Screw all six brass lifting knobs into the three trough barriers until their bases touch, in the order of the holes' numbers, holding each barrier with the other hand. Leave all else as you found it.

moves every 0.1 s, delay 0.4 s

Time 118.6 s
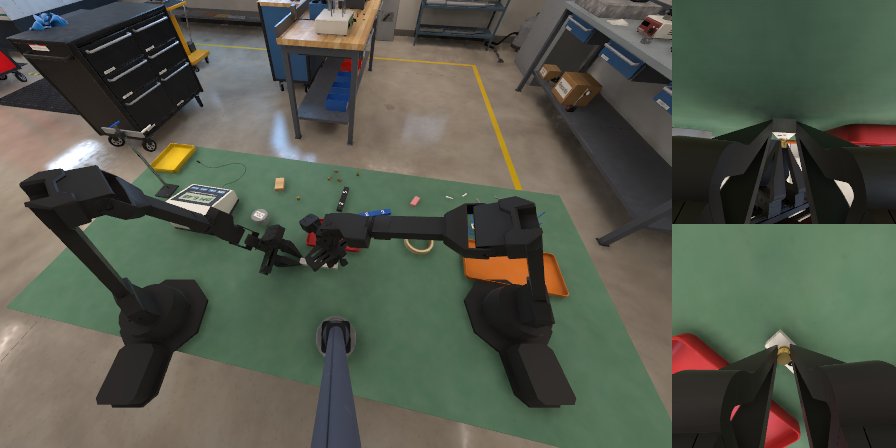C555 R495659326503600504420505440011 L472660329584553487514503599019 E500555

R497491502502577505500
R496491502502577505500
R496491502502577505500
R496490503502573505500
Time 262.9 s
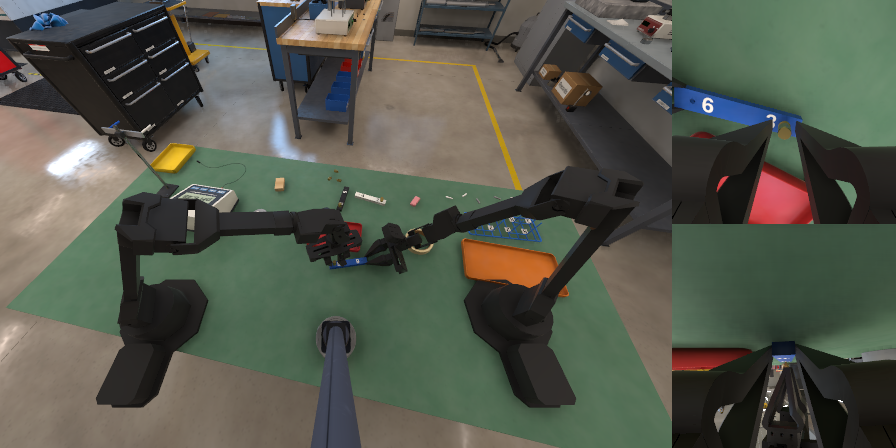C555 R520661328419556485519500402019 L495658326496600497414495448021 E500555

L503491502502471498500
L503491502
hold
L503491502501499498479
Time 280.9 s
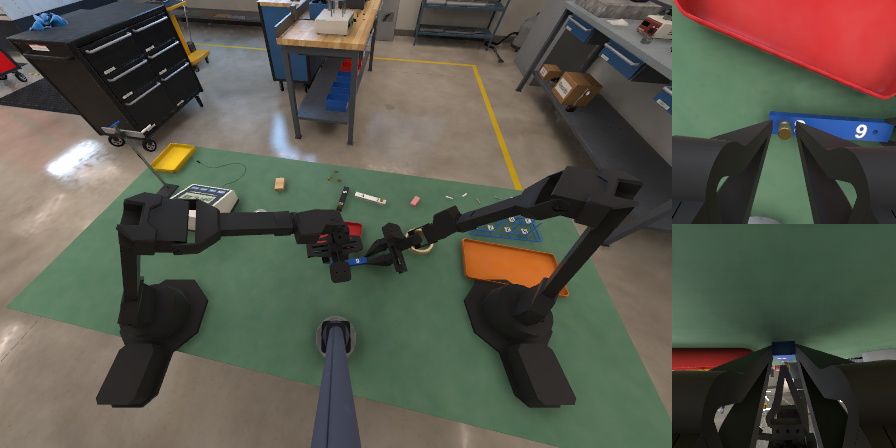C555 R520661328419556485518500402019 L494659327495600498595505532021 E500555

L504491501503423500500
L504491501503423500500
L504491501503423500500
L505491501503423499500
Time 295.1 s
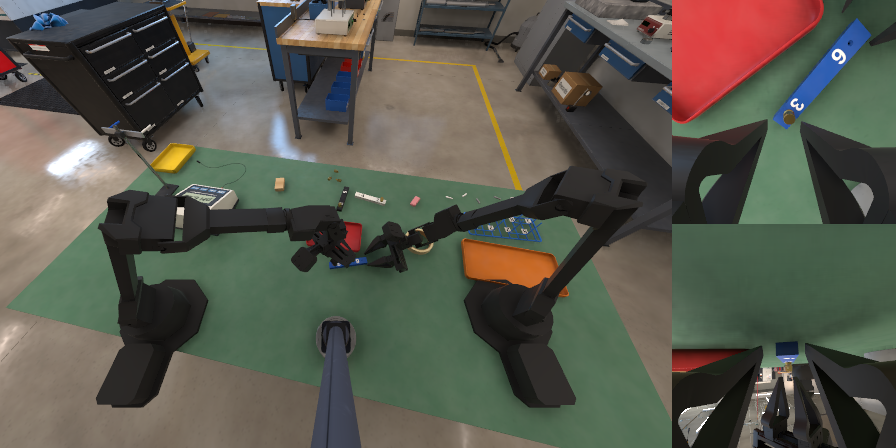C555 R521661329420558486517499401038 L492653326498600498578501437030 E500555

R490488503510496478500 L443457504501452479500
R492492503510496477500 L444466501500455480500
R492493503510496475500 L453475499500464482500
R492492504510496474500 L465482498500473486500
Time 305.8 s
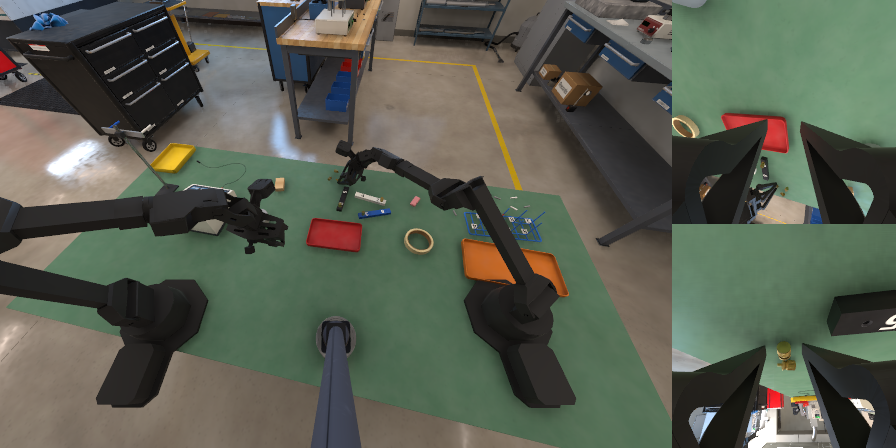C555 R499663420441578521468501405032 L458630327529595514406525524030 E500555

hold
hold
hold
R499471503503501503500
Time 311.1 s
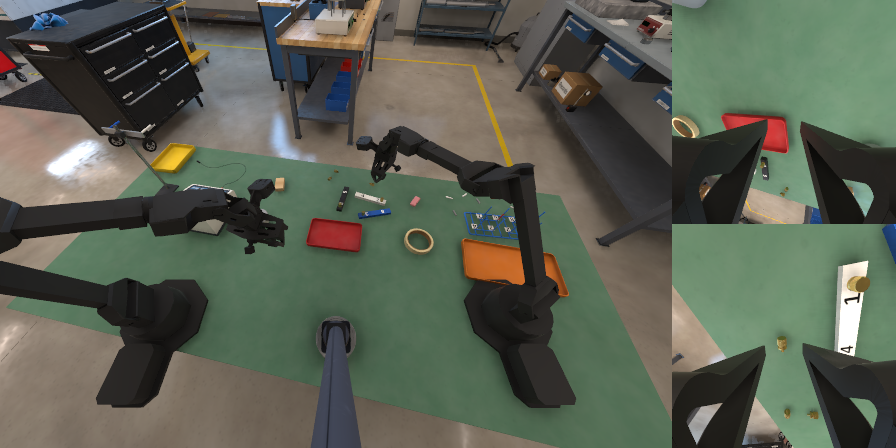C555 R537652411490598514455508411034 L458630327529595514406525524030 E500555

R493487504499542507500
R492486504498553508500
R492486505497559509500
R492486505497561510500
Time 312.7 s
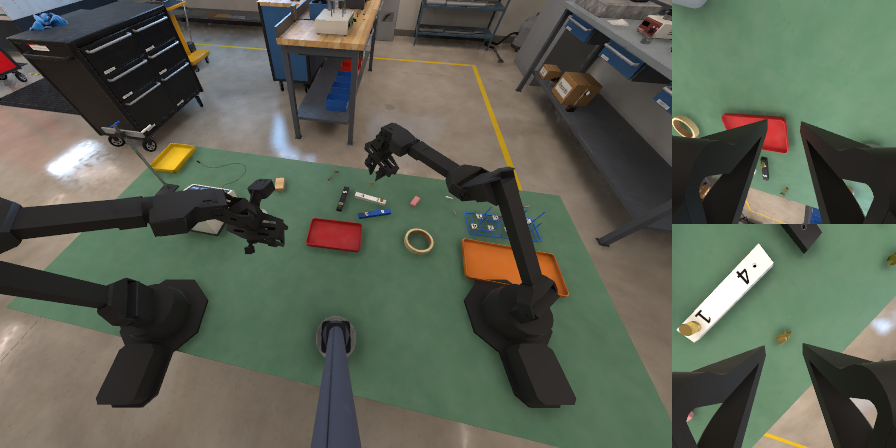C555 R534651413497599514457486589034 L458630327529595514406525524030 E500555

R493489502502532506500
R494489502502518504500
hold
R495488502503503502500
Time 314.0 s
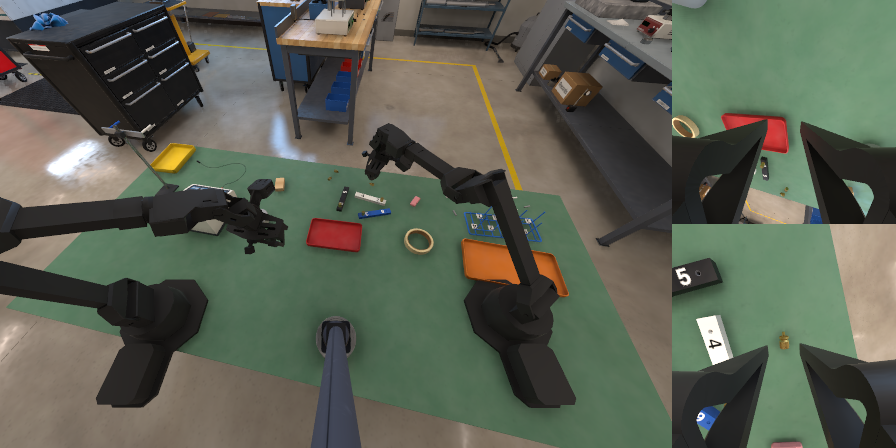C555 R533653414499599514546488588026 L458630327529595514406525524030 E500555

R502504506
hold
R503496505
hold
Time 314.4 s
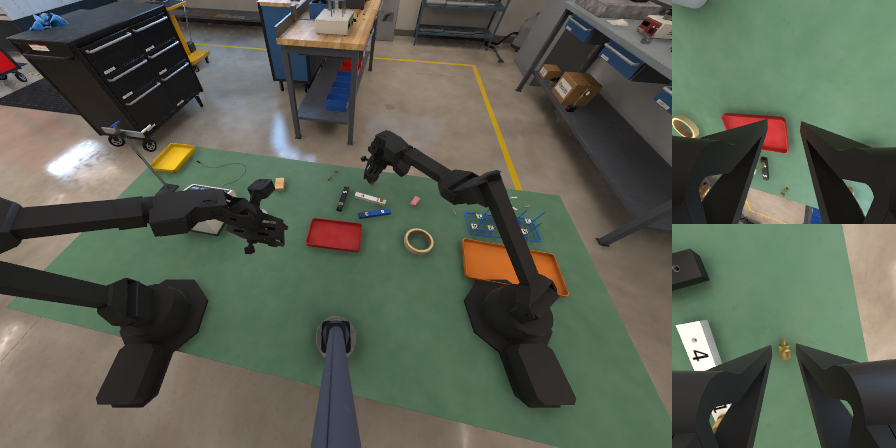C555 R533659415499599514546488588022 L458630327529595514406525524030 E500555

hold
R501494504
R500495504
R500497504
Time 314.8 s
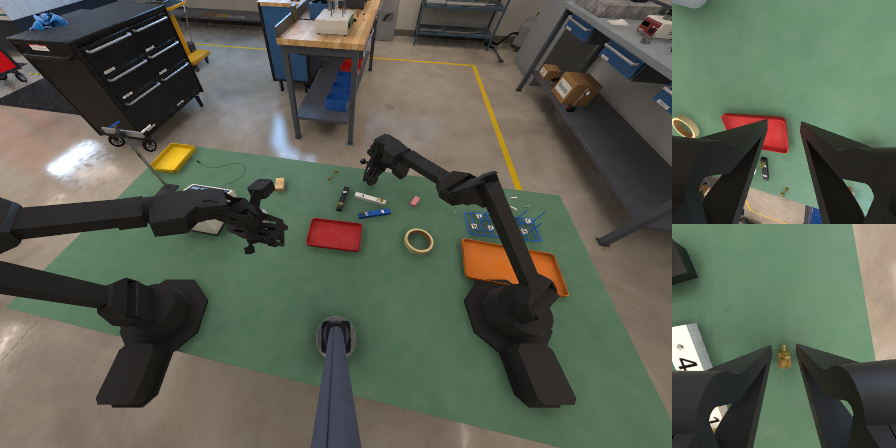C555 R533662415499599514546488588022 L458630327529595514406525524030 E500555

R500496504
hold
R500494504
hold
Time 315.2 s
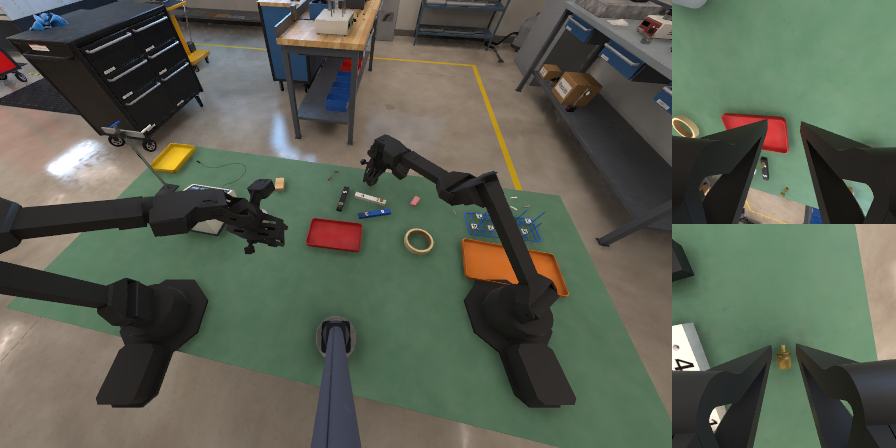C555 R533663415500599514546488588022 L458630327529595514406525524030 E500555

hold
R500494504502501501478
hold
hold
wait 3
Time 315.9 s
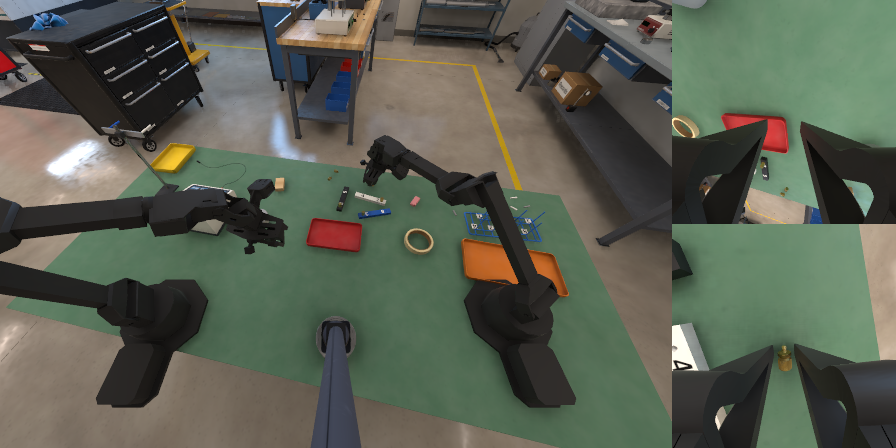C555 R533663415500599514546488588014 L458630327529595514406525524030 E500555

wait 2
R499474504503501502500 L507492503499499497500
R497455504505500504500 L513491506496497497500
R492442500505494504500 L521490510490495496500
R486431496505486506500 L527489513486493496500
R479435486503472507500 L532488515482493495500
R473445476501458508500 L535487516481493494500
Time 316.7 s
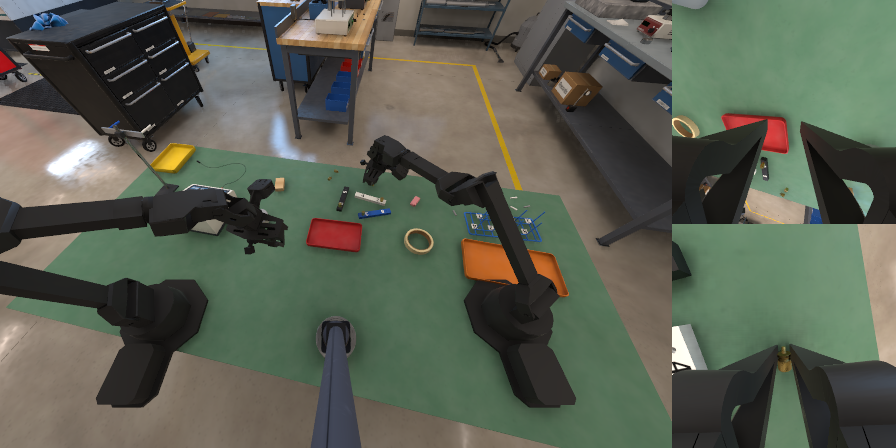C555 R533663415500599514546488588010 L458630327529595513406526523030 E500555

R468454467502445509500 L536486518480493492500
R467460460502438511500 L536485519481493491497
R467460457505435513500 L535483521481494490500
R468458456507435515500 L535482522482495489500
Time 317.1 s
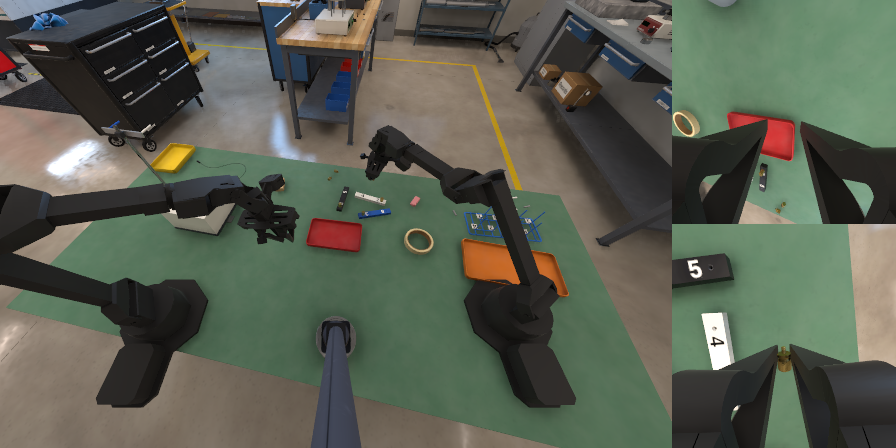C555 R531652412495599512529490595010 L466629330530595499405530512030 E500555

R469457455510435518500 L534481523482496488500
R471456453512435520500 L533480525483497487500
R472456452515437522500 L530479527484497486500
R474455452517438524500 L527478528485498485500
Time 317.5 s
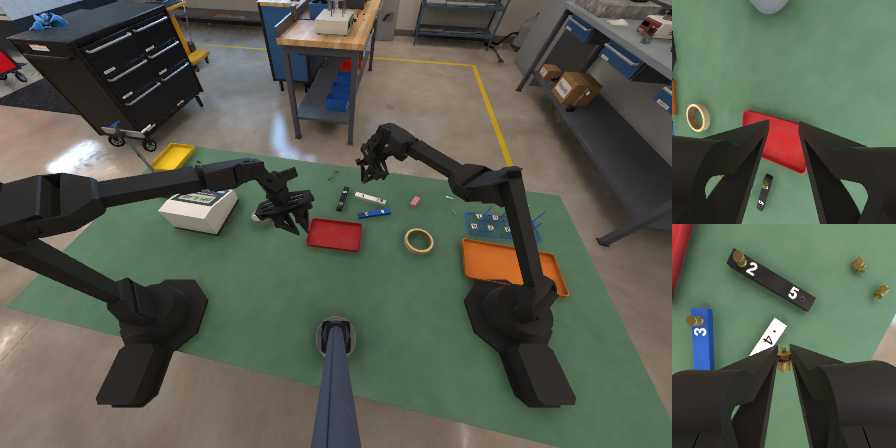C555 R522646400480598502462490592010 L476627335537591481407538498027 E500555

R476454452520440526500 L524477530486498484500
R478453452522441527500 L522477531486499483500
R481452452525443529500 L519476532487499483500
R483452451527445530500 L517476533487499482500
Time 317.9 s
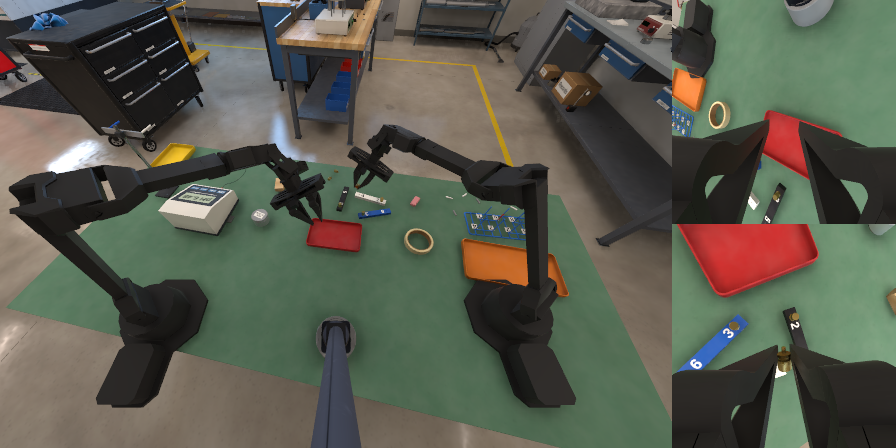C555 R514639386464593491414471542010 L485624342548581465412546487027 E500555

R485453452528448531500 L514474534488499481500
R486455454528453531500 L512474534490500481500
R489460462524463527500 L510476530492500482500
R492466471519474521500 L511480523494500484500
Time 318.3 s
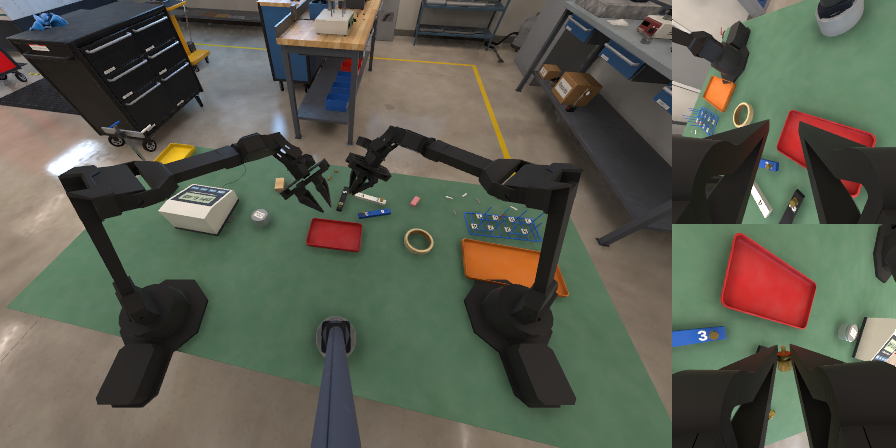C555 R508631372449584481421446472011 L491620350559566454420556477027 E500555

R495473482512485514500 L515486510496500487500
R497478490 L519491499498501491500
L518495493
L516497490500501497500
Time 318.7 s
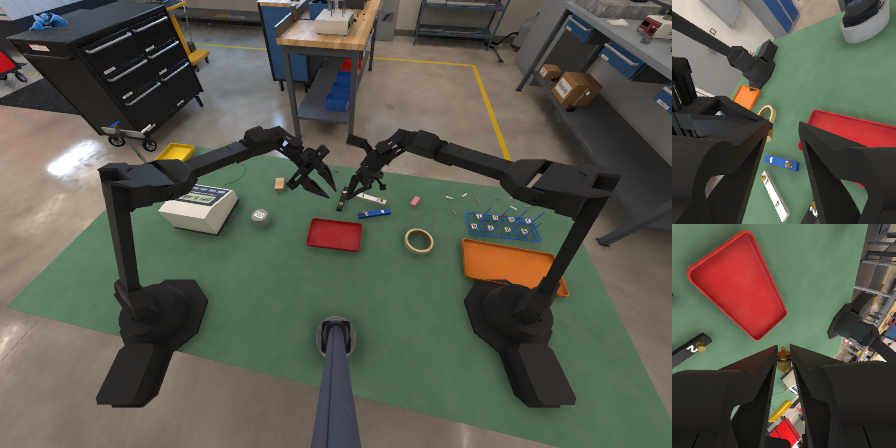C555 R505623359438573473465443426011 L495616360569549447431565469027 E500555

L511496491
hold
hold
hold
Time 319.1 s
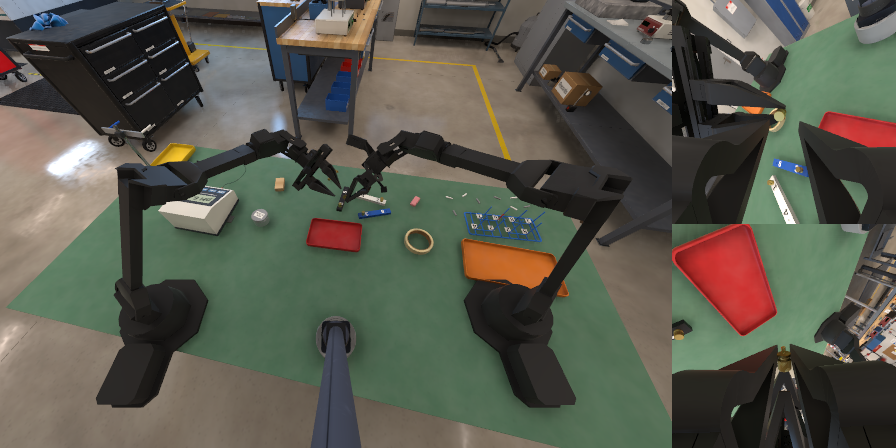C555 R504621356435571471476445420011 L499617361572542445435568466027 E500555

L503492498500500497500
L504491497
L506491496
L508492494499500497500
L509493493
hold
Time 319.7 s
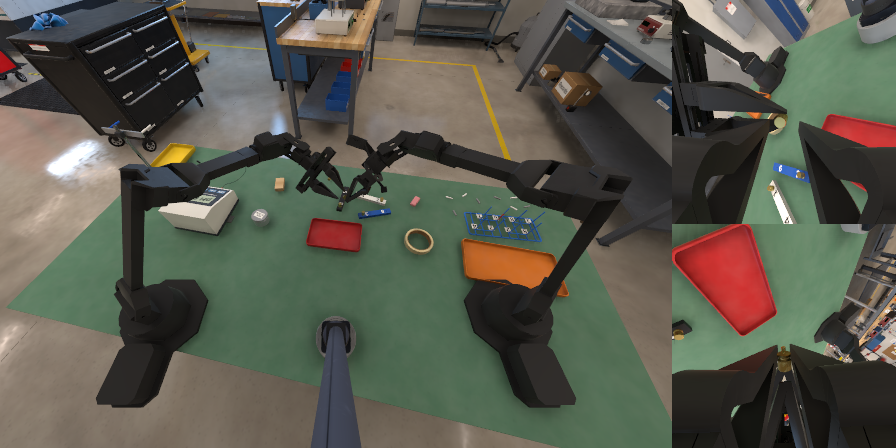C555 R504621356435571471476445420011 L501618360572541445435568466027 E500555

L506493495
hold
hold
hold
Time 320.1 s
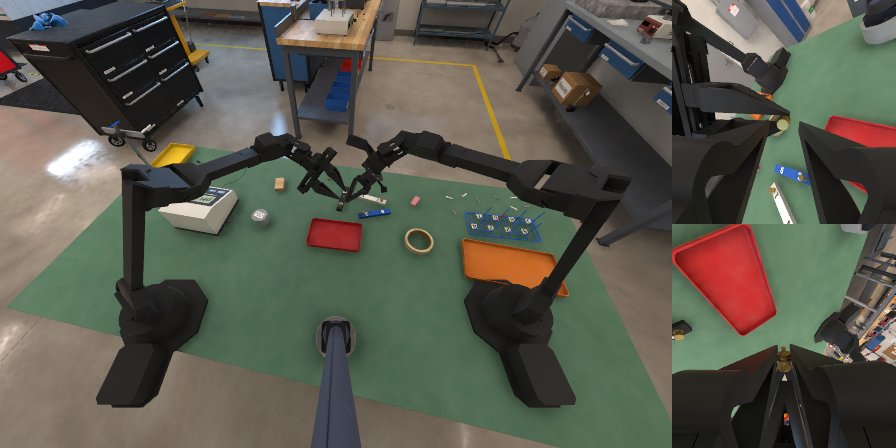C555 R504621356435571471476445420011 L502618359573540445436569465027 E500555

L502491498501501498473
hold
L502491498
hold
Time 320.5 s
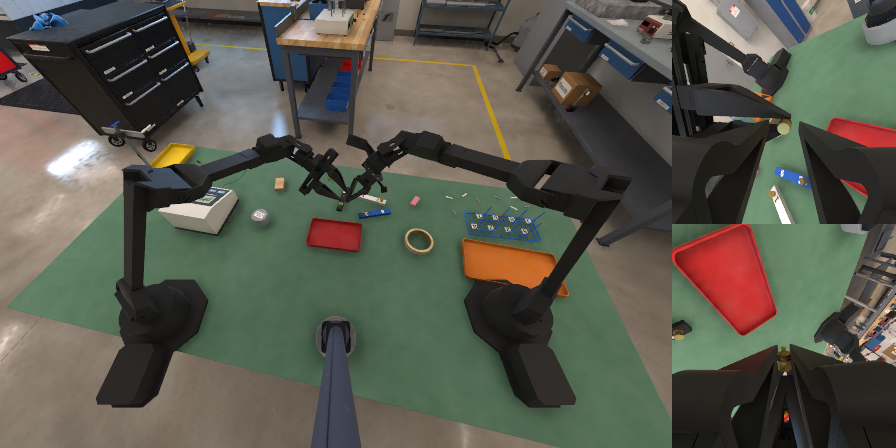C555 R504621356435571471476445420011 L503618358573540444436569465027 E500555

L502491499501500498500
hold
hold
R499482498503500504515
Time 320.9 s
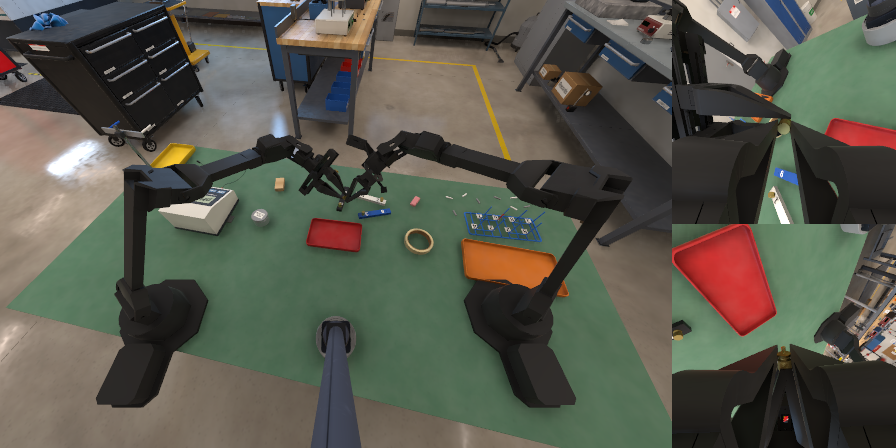C555 R504621356435571471476445420011 L503618358573539444436569465011 E500555

hold
hold
hold
hold
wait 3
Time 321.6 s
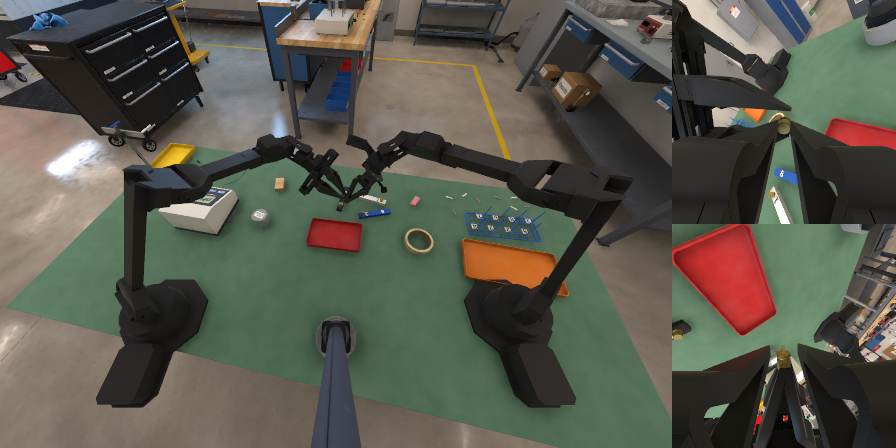C555 R504621356435570471476445420026 L503618358573539444436569465011 E500555

R505481500 L497479503503500496500
R512479502503500504503 L491470507504499496500
R520478507504500506500 L485469507503498500500
R527481515507501509505 L480472505500495506500
R530491525511502514500 L481479493497492515500
R531502533516503518505 L484490478493488524500
R533518541519505519500 L487497466493485530500
R535529545521507517504 L487500459493482533500
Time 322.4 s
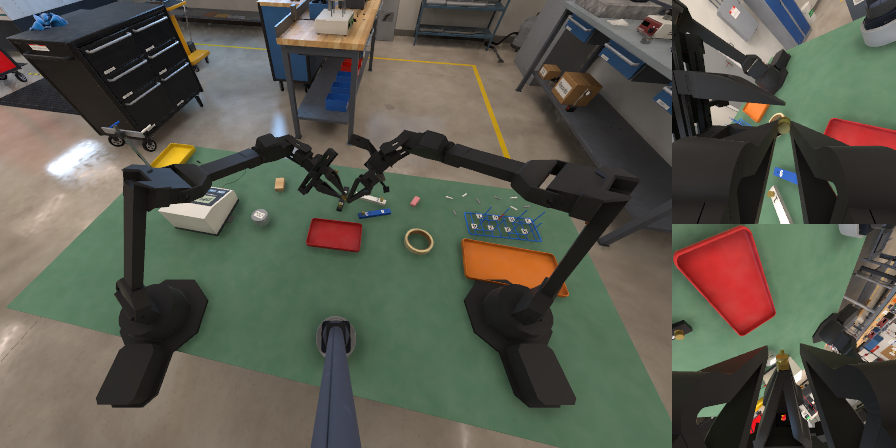C555 R506620355435570471477446419029 L501617359573540444436568464011 E500555

R539533546522510513500 L483502457495479534500
R542535545522512509500 L477503459497475534500
R545537541521513505500 L471503464500472532500
R548536537520513501500 L467502467502469530500
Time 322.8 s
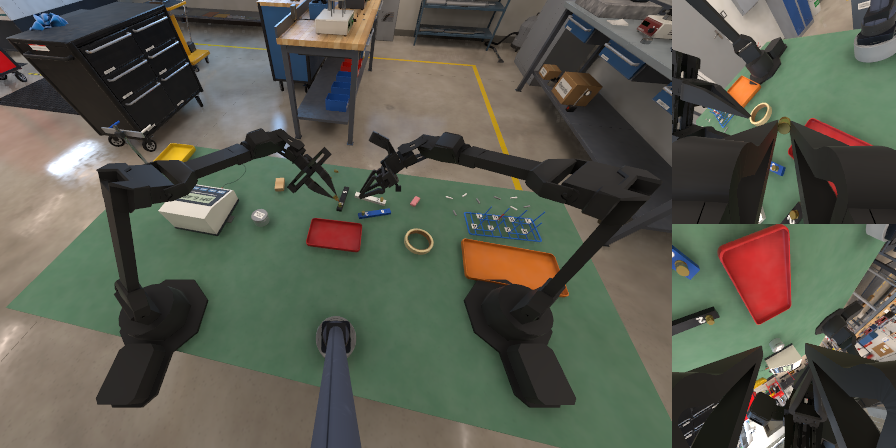C555 R516624364425563480485455412038 L495618356568553449427546450011 E500555

R549534532518513498500 L463501470505467527500
R547531527516512495500 L460501472507465524500
R540525520512511495500 L457501475510464520500
R530519513509508496500 L455501478512463516500
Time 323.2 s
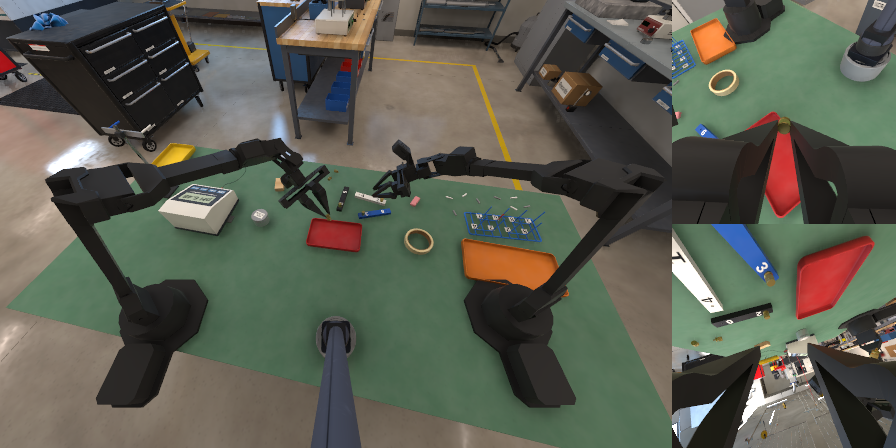C555 R528636377417556502481476405042 L489623343554574459432510428011 E500555

R518510507 L454500482514463511500
R509503504503503499500 L456500485515466506500
R504499502 L464498489513473501500
L474497493511481499500
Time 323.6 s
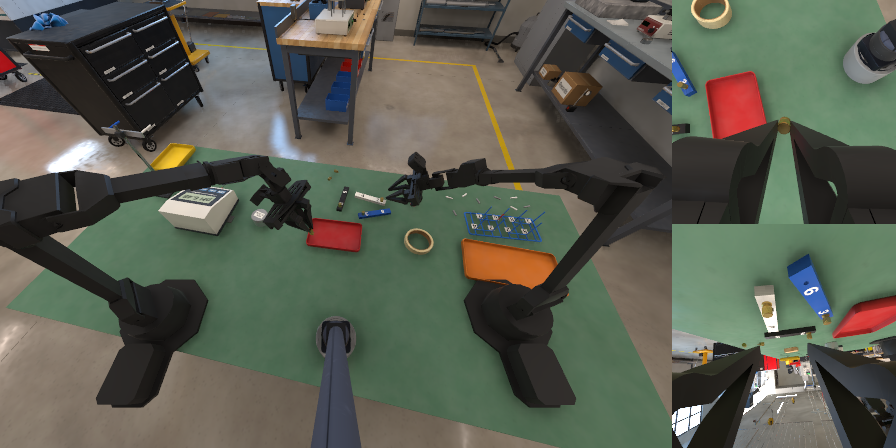C555 R543647386421557523470496405042 L477627334539590480465495407011 E500555

L485495496507489498500
hold
hold
hold
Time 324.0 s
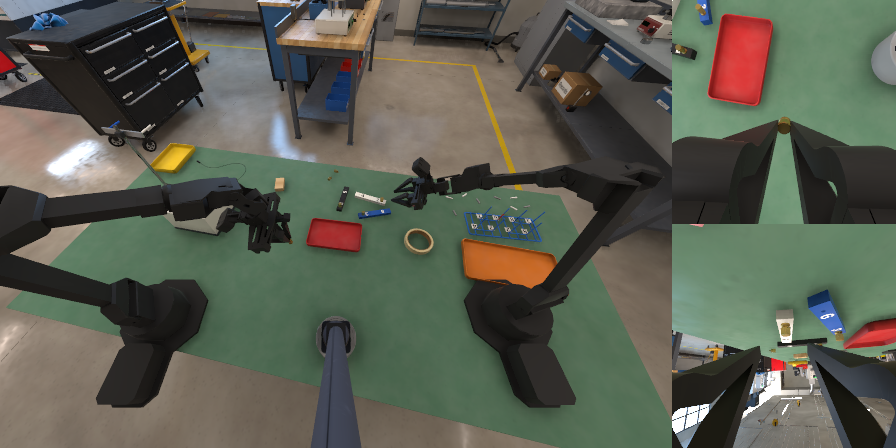C555 R547651387424558528466500406042 L463630328530595506505505400011 E500555

R495497504502499501497
R489500505503499501491
R485506507
R481509508
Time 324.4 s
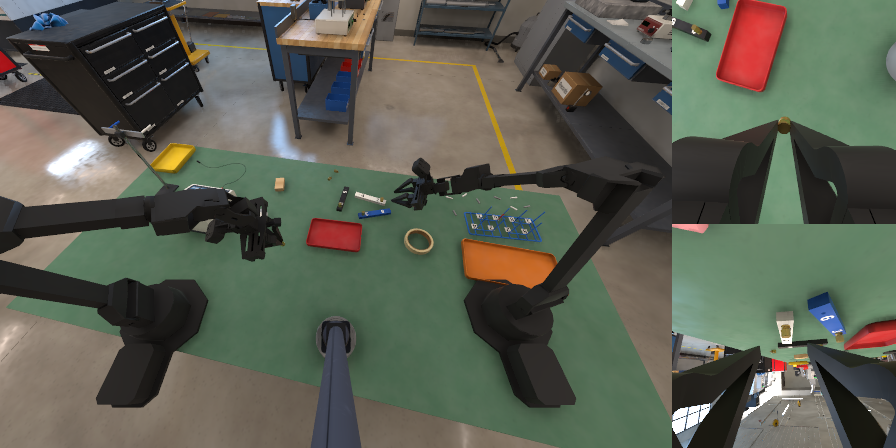C555 R547651387424558528465500406042 L459630328529595514514510402011 E500555

R483510507
R487507507502499502500
hold
R494496506
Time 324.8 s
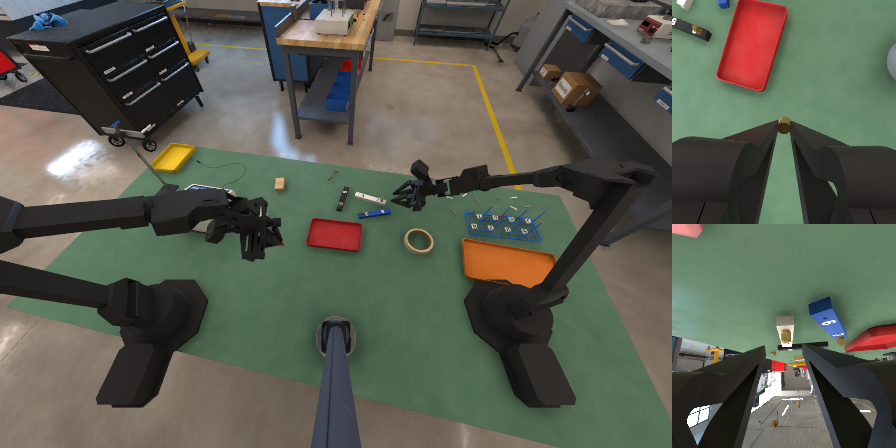C555 R546653388424558528466500406033 L459630328529595514514510402011 E500555

hold
hold
R494491506
R492492507502500501500
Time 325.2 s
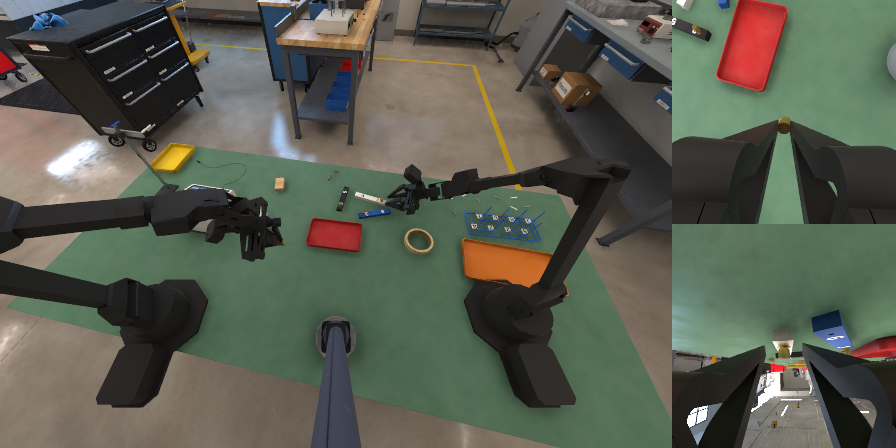C555 R543658388423558527466500406033 L459630328529595514514510402011 E500555

R491495507
R492498506502499501500
R493501504
R495501504
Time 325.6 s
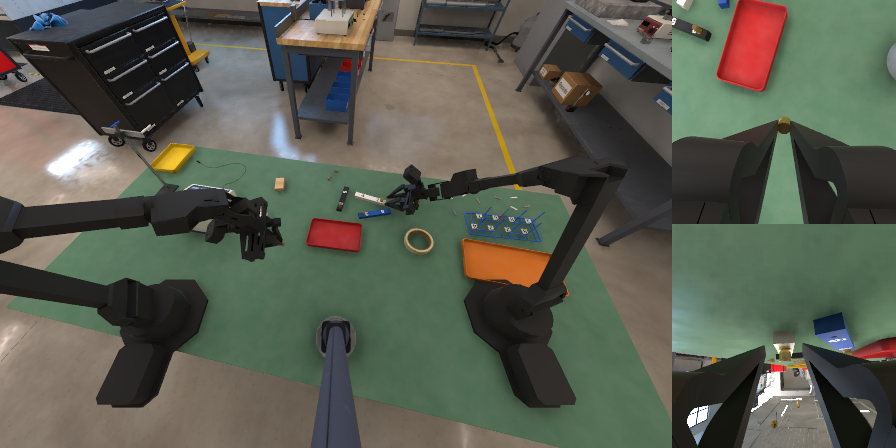C555 R543659389423558528466500406033 L459630328529595514514510402011 E500555

R496499503
hold
hold
hold
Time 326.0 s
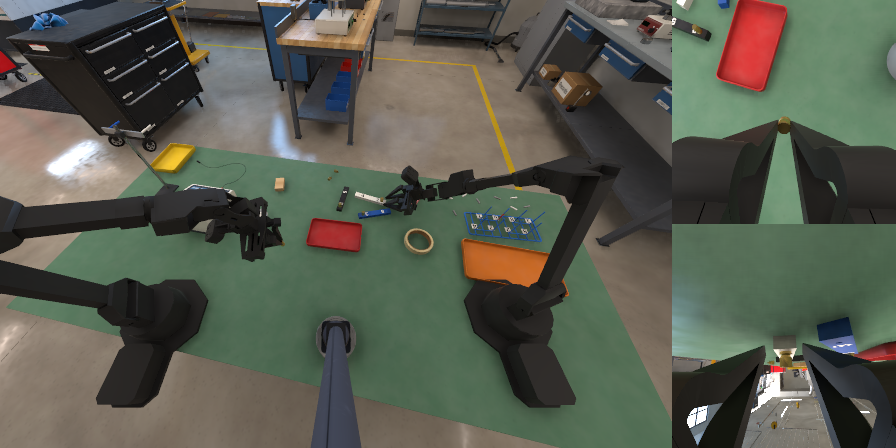C555 R542661389424558527467500406033 L459630328529595514514510402011 E500555

R497494502502499501467
hold
hold
R497494503
hold
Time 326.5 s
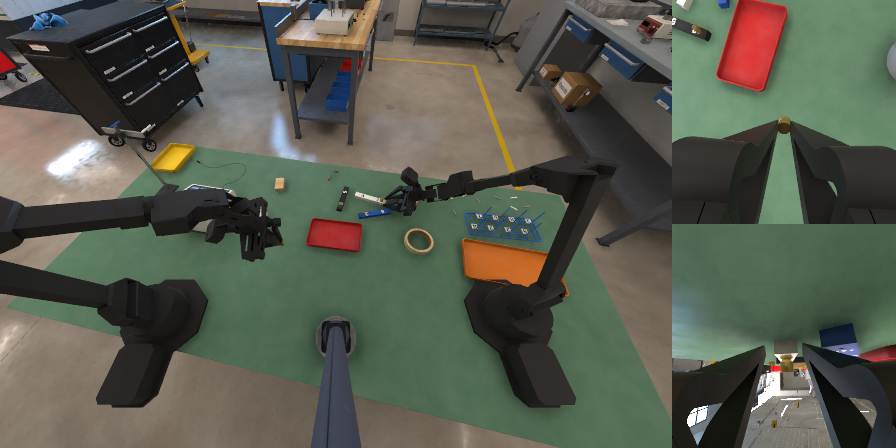C555 R541661389423558528467500406033 L459630328529595514514510402011 E500555

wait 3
R501485502502500501500
R506475501502500502500
R510462498
R511450493503499502500
R500446482504496501500
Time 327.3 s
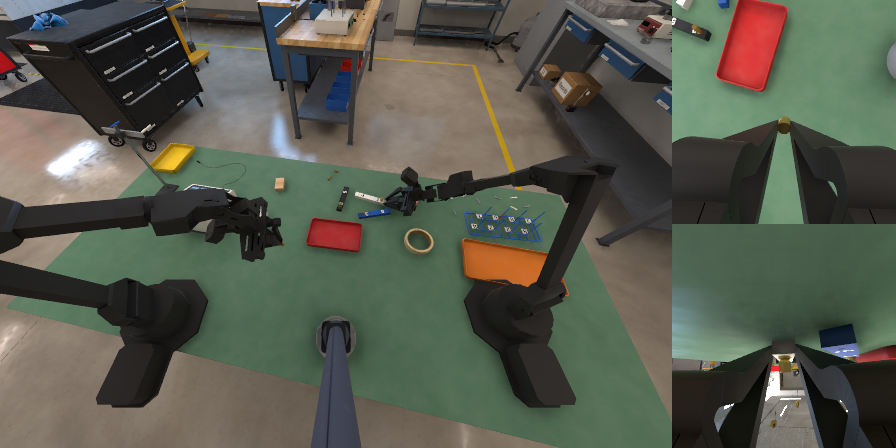C555 R541661389423558527467501406019 L459630327529595514514510402011 E500555

R486448468503492501500
R472453454503488501500
R462459443503484501500
R460468436503483501500
